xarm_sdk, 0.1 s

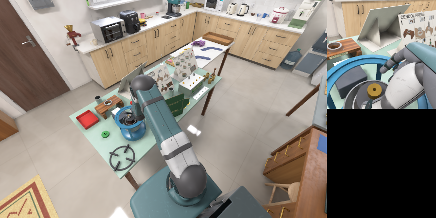R 693 -4 254, 38 43 -82, 76 -64 2, 41, tips 15 8 125, 15 86 126, 7 43 75. Base. Camera 5 130 1063, 55 -36 -76, -55 -84 0
arm.set_servo_cartesian([693.0, -3.6, 254.4, 178.5, -35.0, 50.7])
arm.set_gripper_position(367)
arm.move_thumb(15.3, 8.1, 124.7)
arm.move_index(15.1, 85.7, 125.7)
arm.move_middle(6.6, 43.3, 74.6)
base.move(0.0, 0.0, 0.0)

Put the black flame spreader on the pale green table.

arm.set_servo_cartesian([695.1, -4.2, 251.7, 178.8, -43.0, 45.5])
arm.set_gripper_position(372)
arm.move_thumb(15.4, 6.9, 124.6)
arm.move_index(15.0, 86.4, 125.7)
arm.move_middle(6.6, 43.3, 74.8)
